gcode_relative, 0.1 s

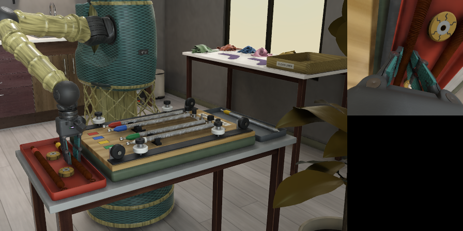R 684 -648 28, 0 -1 -100, -10 -99 1, 21. Base. Camera 1875 -1136 556, -75 60 -29, 62 78 -1

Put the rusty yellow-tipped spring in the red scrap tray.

G91 G1 X0.0 Y0.0 Z0.0 A0.0 B0.0 C0.0 S0.0
